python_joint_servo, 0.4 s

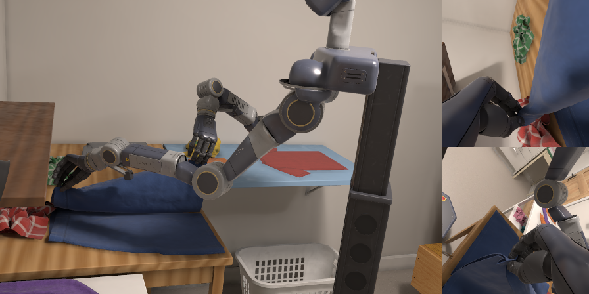R joints 29 50 -60 100 78 -95 -68, 405 -24 1024, 23 9 -97, -51 86 -4, 0, tips 15 43 124, 20 58 124, 3 53 126, -13 50 122, -28 52 110. L joints 2 47 -9 44 20 -32 -63, 771 175 930, 56 34 -75, -65 75 -15, 0, tips 14 -39 125, 20 -56 127, 4 -52 127, -12 -47 122, -28 -49 110. Torso joints 654. Base. Camera -41 1412 1493, 25 -93 -27, -96 -28 9
right.servo_j([0.506, 0.875, -1.039, 1.748, 1.369, -1.652, -1.193])
right.gripper.move(0.000)
right.move_thumb(0.015, 0.043, 0.124)
right.move_index(0.020, 0.058, 0.124)
right.move_middle(0.003, 0.053, 0.126)
right.move_ring(-0.013, 0.050, 0.122)
right.move_little(-0.028, 0.052, 0.110)
left.servo_j([0.043, 0.825, -0.166, 0.767, 0.345, -0.562, -1.101])
left.gripper.move(0.000)
left.move_thumb(0.014, -0.039, 0.125)
left.move_index(0.020, -0.056, 0.127)
left.move_middle(0.004, -0.052, 0.127)
left.move_ring(-0.012, -0.047, 0.122)
left.move_little(-0.028, -0.049, 0.110)
torso.move(0.654)
base.move(0.000, 0.000, 0.000)

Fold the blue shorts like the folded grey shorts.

right.servo_j([0.417, 0.833, -1.138, 1.791, 1.243, -1.567, -1.081])
right.move_thumb(0.020, 0.075, 0.106)
right.move_index(0.020, 0.043, 0.118)
right.move_middle(0.005, 0.042, 0.120)
right.move_ring(-0.013, 0.051, 0.121)
right.move_little(-0.028, 0.052, 0.109)
left.servo_j([0.117, 0.749, -0.166, 0.829, 0.538, -0.539, -1.261])
left.move_thumb(0.020, -0.075, 0.107)
left.move_index(0.019, -0.033, 0.117)
left.move_middle(0.005, -0.040, 0.120)
left.move_ring(-0.012, -0.048, 0.122)
left.move_little(-0.028, -0.050, 0.110)
